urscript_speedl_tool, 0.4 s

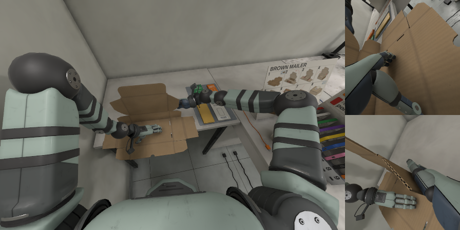R -25 446 344, -73 7 -68, -56 50 66, 24, tips 46 87 62, 22 120 82, 4 129 85, -14 122 81. L -128 592 272, -1 100 7, -87 2 -49, 81, tips 13 32 88, 18 -110 89, 3 -113 89, -10 -110 88. Base. Head -5 54. Camera 1339, 0 81 58, 100 0 0

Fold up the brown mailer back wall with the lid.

speedl(in_tool([-0.099, -0.015, 0.071, -0.03, -1.17, 0.26]), a=5) # right
rq_move(178) # right
set_thumb([0.000, 0.000, 0.000]) # right
set_index([0.000, 0.000, 0.000]) # right
set_middle([0.000, 0.000, 0.000]) # right
set_ring([0.000, 0.000, 0.000]) # right
speedl(in_tool([-0.001, -0.001, -0.002, 0.00, -0.29, 0.02]), a=5) # left
rq_move(0) # left
set_thumb([-0.002, -0.001, -0.003]) # left
set_index([0.000, 0.000, 0.000]) # left
set_middle([0.001, 0.007, 0.002]) # left
set_ring([-0.001, -0.001, -0.003]) # left
set_base([0.000, 0.000, 0.000])
set_head([0.00, 0.00])
